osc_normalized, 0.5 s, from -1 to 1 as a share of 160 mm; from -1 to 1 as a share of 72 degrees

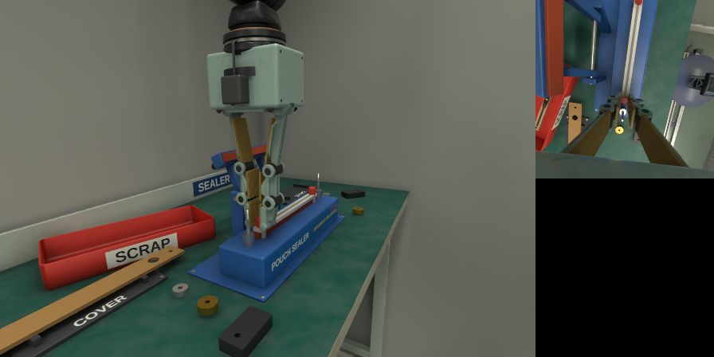R 650 57 98, 0 0 -100, -100 0 0, 15. Camera 404 424 257, 52 -82 -23, -85 -53 -3

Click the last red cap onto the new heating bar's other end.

[0.000, 0.000, 0.000, 0.000, 0.000, 0.000, 0.65]
